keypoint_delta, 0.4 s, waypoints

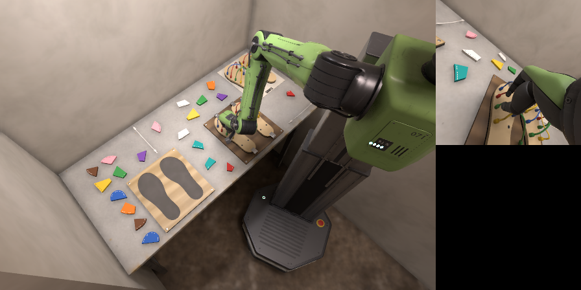R 48 1024 665, 4 99 16, -58 -11 81, 7, tips 15 31 124, 15 63 126, 6 43 75, -10 40 66. Base. Camera 1105, 1 87 49, 100 -1 0

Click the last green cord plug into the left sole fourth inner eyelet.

R504459486489496529494492521t500500500i500499499m500500500r500501499 B500500500
